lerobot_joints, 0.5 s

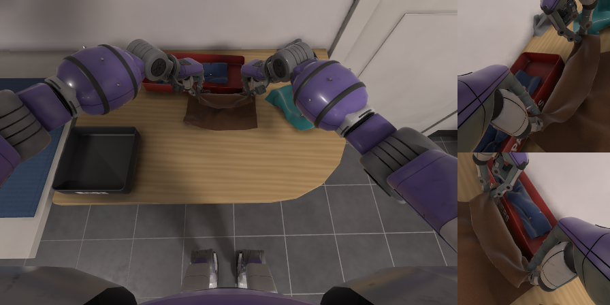R joints 48 19 -45 72 39 -51 -3, 544 -67 79, 0 0 -100, 82 57 0, 0, tips 10 41 123, 17 52 124, 7 45 63, -10 43 56. L joints 62 31 -72 70 58 -37 1, 551 104 77, 0 0 -100, -80 60 0, 0, tips 15 -40 124, 18 -54 124, 7 -45 63, -10 -43 56. Torso joints 517. Base. Head 0 66. Camera 89 0 639, 41 0 -91, 0 -100 0
{"right_j1.pos": 48.0, "right_j2.pos": 19.5, "right_j3.pos": -45.3, "right_j4.pos": 71.9, "right_j5.pos": 39.0, "right_j6.pos": -51.0, "right_j7.pos": -3.4, "right_grip.pos": 0, "right_thumb_x.pos": 9.7, "right_thumb_y.pos": 41.2, "right_thumb_z.pos": 122.8, "right_index_x.pos": 16.8, "right_index_y.pos": 52.1, "right_index_z.pos": 123.6, "right_middle_x.pos": 6.5, "right_middle_y.pos": 44.7, "right_middle_z.pos": 62.7, "right_ring_x.pos": -9.9, "right_ring_y.pos": 42.6, "right_ring_z.pos": 56.3, "left_j1.pos": 62.2, "left_j2.pos": 30.5, "left_j3.pos": -72.1, "left_j4.pos": 69.5, "left_j5.pos": 58.3, "left_j6.pos": -37.2, "left_j7.pos": 1.0, "left_grip.pos": 0, "left_thumb_x.pos": 15.2, "left_thumb_y.pos": -40.1, "left_thumb_z.pos": 123.5, "left_index_x.pos": 18.2, "left_index_y.pos": -54.4, "left_index_z.pos": 124.3, "left_middle_x.pos": 6.9, "left_middle_y.pos": -45.5, "left_middle_z.pos": 62.7, "left_ring_x.pos": -10.1, "left_ring_y.pos": -42.8, "left_ring_z.pos": 55.5, "t1.pos": 517.1, "forward.pos": 0.0, "left.pos": 0.0, "turn_left.pos": 0.0, "pan.pos": 0.0, "tilt.pos": 66.0}

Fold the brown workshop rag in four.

{"right_j1.pos": 44.7, "right_j2.pos": 21.8, "right_j3.pos": -46.9, "right_j4.pos": 75.7, "right_j5.pos": 42.2, "right_j6.pos": -49.6, "right_j7.pos": -8.5, "right_grip.pos": 0, "right_thumb_x.pos": 16.1, "right_thumb_y.pos": 54.2, "right_thumb_z.pos": 117.4, "right_index_x.pos": 18.8, "right_index_y.pos": 41.0, "right_index_z.pos": 118.7, "right_middle_x.pos": 6.5, "right_middle_y.pos": 44.6, "right_middle_z.pos": 63.3, "right_ring_x.pos": -9.9, "right_ring_y.pos": 42.8, "right_ring_z.pos": 56.7, "left_j1.pos": 60.6, "left_j2.pos": 32.9, "left_j3.pos": -73.6, "left_j4.pos": 70.5, "left_j5.pos": 69.1, "left_j6.pos": -35.3, "left_j7.pos": -15.8, "left_grip.pos": 0, "left_thumb_x.pos": 17.0, "left_thumb_y.pos": -54.6, "left_thumb_z.pos": 117.6, "left_index_x.pos": 19.3, "left_index_y.pos": -40.7, "left_index_z.pos": 118.4, "left_middle_x.pos": 6.9, "left_middle_y.pos": -45.5, "left_middle_z.pos": 62.7, "left_ring_x.pos": -10.1, "left_ring_y.pos": -42.8, "left_ring_z.pos": 56.4, "t1.pos": 517.1, "forward.pos": 0.0, "left.pos": 0.1, "turn_left.pos": 0.0, "pan.pos": 0.0, "tilt.pos": 65.9}
